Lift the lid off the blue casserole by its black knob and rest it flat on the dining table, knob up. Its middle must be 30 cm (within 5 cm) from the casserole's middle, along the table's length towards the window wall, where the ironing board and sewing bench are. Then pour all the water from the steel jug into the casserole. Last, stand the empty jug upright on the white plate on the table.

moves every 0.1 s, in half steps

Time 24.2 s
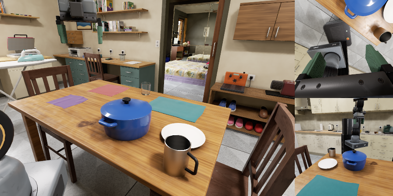C521 R449504380500600501598500521094e423458299

R500500500500500500474
R506512511500506500500
R516528524500514500500
R527548542500522500500
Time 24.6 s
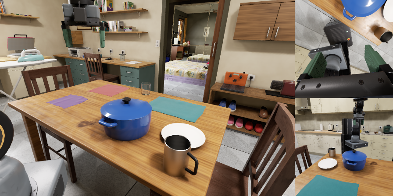C521 R452508384500600501599500514085e423458302

R534562556500528500500
R539570562500532500500
R542574565500534500500
R543576566500536500500
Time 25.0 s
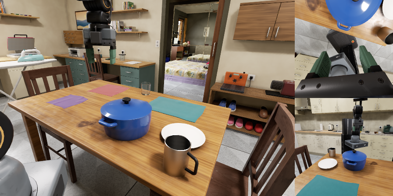C521 R460523397500600500599500490068e429459317

R542574568501536498500
R542576568501534498500
R543576566500534500500
R542576565500534500500
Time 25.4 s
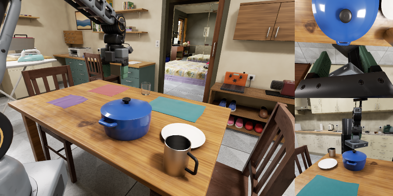C521 R469539412499600499593500465068e437466334

R539576562501534498500
R534572553501530498500
R527564542501524498500
R517542526501514498500
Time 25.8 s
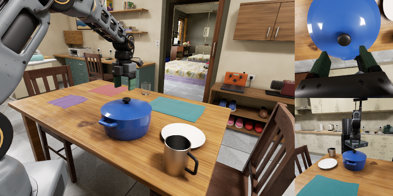C521 R476554422500600499585500447068e443476348

hold
R502502501
hold
hold
R500512500
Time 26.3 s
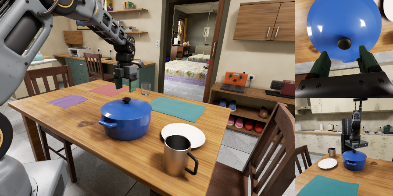C521 R476555422500600500584500446068e444477349

R500532500500500500490
R500548500
R501552498
R500548497
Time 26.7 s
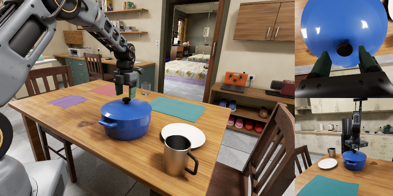C521 R476564422500600500584500446060e445479351

R501542498
R501530498
hold
hold
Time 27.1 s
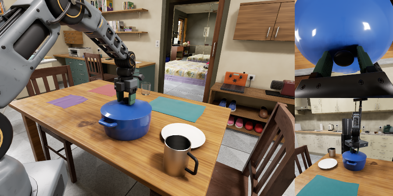C521 R477571422500600500584500446058e446481353

R499500502500500500460
R499500502500500500460
R500500500500500500460
hold
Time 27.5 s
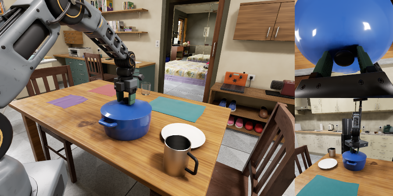C521 R477570422500600500584500446055e446481353

hold
R500500500500500500460
R500500500500500500460
R500500500500500500490
R500500500500500500490
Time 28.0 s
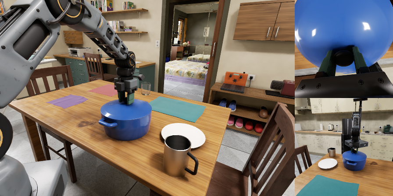C521 R477571422500600500584500446041e446481353

R500486500500500500490
R500464500
R499444502
R500440500
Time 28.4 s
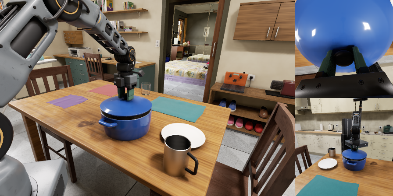C521 R476564422500600500584500446041e445480352

R500450500
R502470501
hold
hold
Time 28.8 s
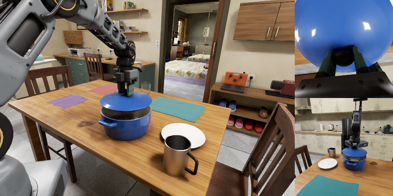C521 R477560422500600500584500446041e445478350

hold
hold
R478492513
R455492527
R432492542
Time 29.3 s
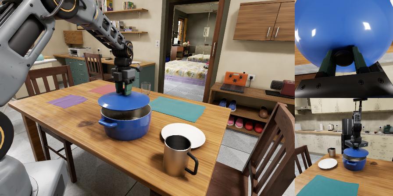C521 R472560425500600500584500446041e443479352

R421492551
R413492557
R409492559
R408492558
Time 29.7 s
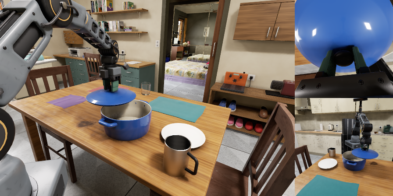C521 R454560437500600499584500446041e436483359

R409492559
R408494560
R409494559
R411496557
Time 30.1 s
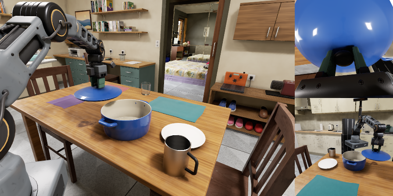C521 R434560450500600499584500446041e428493367

R412502559
R420524555
R434546546
R457564529
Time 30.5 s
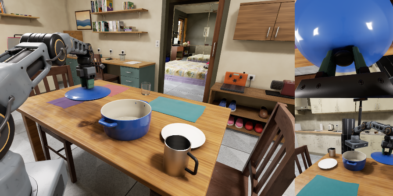C521 R417567461500600499584500446041e420513377

R477574514
R493576505
R502572501
R504564498
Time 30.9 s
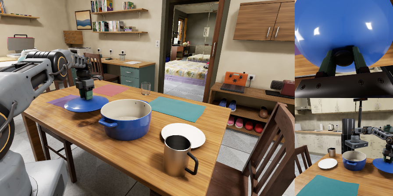C521 R413585463500600500584500446041e419524379

R504556498
R501542498
R500532500500500500517
R500512500
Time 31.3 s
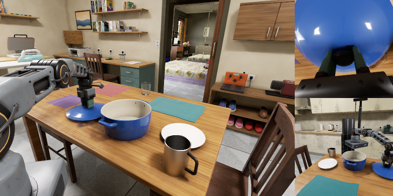C521 R414596463500600500584500446041e419530380

hold
R500498497
hold
hold
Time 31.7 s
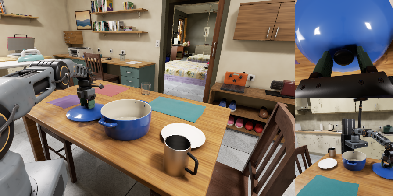C521 R414596463500600500584500446058e419530380

hold
hold
R500470500
R503440497500502500500
R515418486500506500500
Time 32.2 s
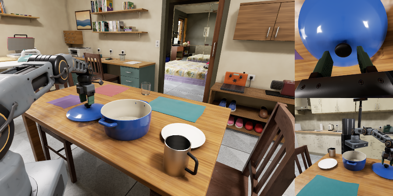C521 R414588463500600500583500445058e419526380

R529416472497512503500
R545418454495520503500
R558432439493526505500
R567446431493530505500
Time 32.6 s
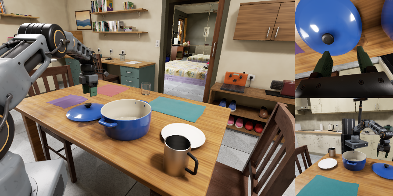C521 R425572452496600497574501432058e424503373

R571454427492532506500
R573466425492532509500
R577478424492534509500
R578490422493534508500
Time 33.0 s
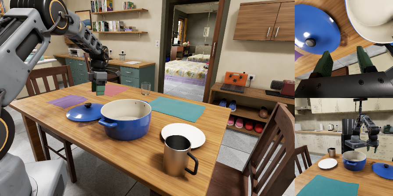C521 R441565436489599494555501416058e432487362

R577496424493534508500
R577500424493534508500
R577500424494536510500
R577500424496534510500
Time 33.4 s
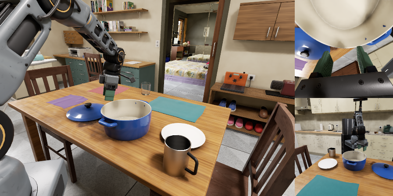C521 R457565420480598494531501405058e440479353

R575500425496534510500
R575500422496534510500
R575500425496534510500
R575500425498534509500
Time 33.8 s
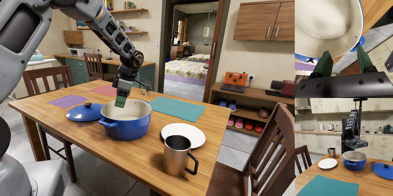C521 R474565403472596499506500400058e448474343

R577502426499534510500
R577500426499534510500
R576500428499534510500
R577500426501534508500
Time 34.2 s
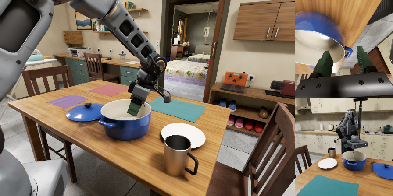C521 R491565387465593507480500402058e456473335

R577500426502534510500
R576500428502534510500
R577502429503534508500
R578502428503534508500
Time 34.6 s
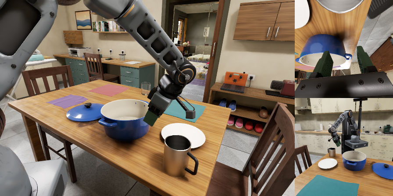C521 R507566371462590519456500410058e464474327

R577502429503534508500
R577506429505534510500
R577512429506532508500
R578518428505532507500
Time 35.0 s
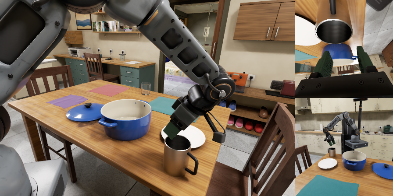C521 R525567355462587532435500424058e473478319

R575522432505532507500
R565524443506528505500
R552522455505522504500
R529514475502514501500
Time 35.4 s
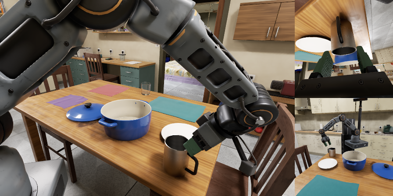C521 R537572344466584542422499438058e482485312

hold
hold
hold
R497524503
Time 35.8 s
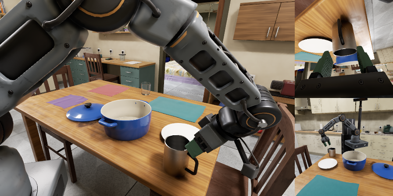C521 R538573343467584543421500439058e483486311

R498548506
R496562507
R498560506500500500478
R496558505
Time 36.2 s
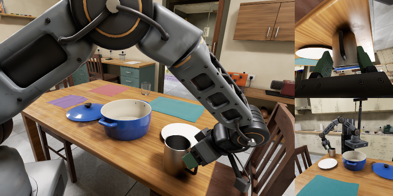C521 R537586345466584543421499439058e487491312

R498556506
R498550506
R499542504501502498500
R499524502
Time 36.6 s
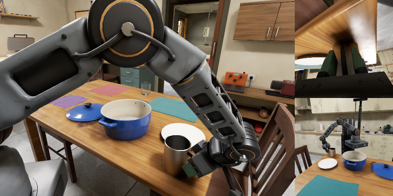C521 R537596346467584543421500439036e490497313

R499508502500500500500
hold
R500500500500500500464
hold
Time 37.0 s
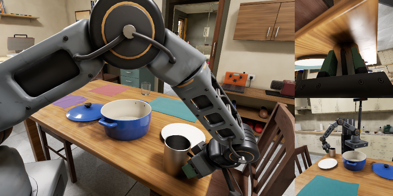C521 R537596346467584543421500439036e491498314

hold
hold
hold
hold
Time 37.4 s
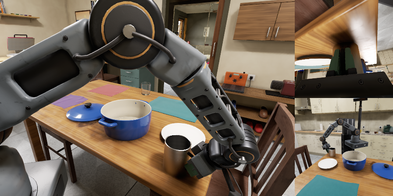C521 R537596346467584543421500439010e491498314

hold
hold
R500494500
R500474500
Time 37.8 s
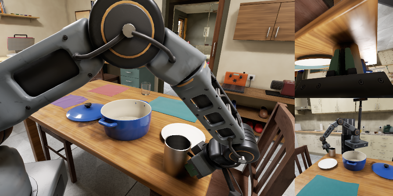C521 R537595346467584543421500439010e491497314

R499452502
R500442500
R500444500
R501464498
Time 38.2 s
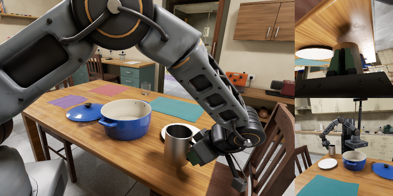C521 R537584346467584543421500439010e487491313

hold
hold
hold
R494476516500494500500
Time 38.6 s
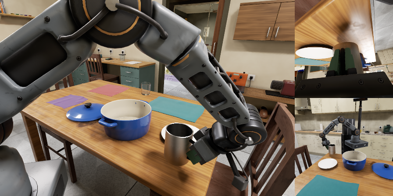C521 R537584346467584542421500439010e486491313

R485452532498486499500
R479430548497480497500
R477424554495478496500
R475422563495478493500
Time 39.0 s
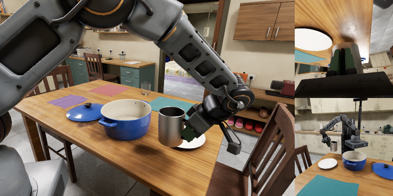C521 R532569357464587534431500428010e480485318

R471426567492478491500
R468432573489480488500
R467440577489482485500
R466450582487484481500
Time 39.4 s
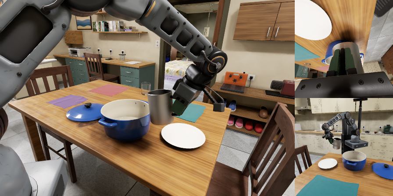C521 R525556373470593521442500418010e471478325

R465458586486486477500
R462470589485488474500
R462476589484490473500
R463480579482492471500
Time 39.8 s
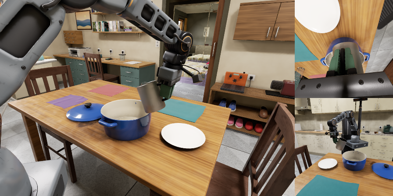C521 R517550392489599506449500414010e462476334

R468482568484492470500
R472482550485494471500
R480484535485496471500
R485486524487498473500
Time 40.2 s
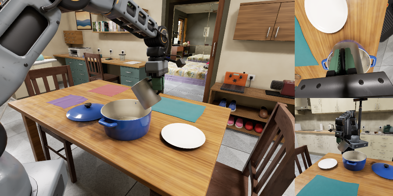C521 R512547402512599494452500412010e455476341

R486488517487500473500
R487490509487500475500
R485492508487500475500
R485494508487500475500
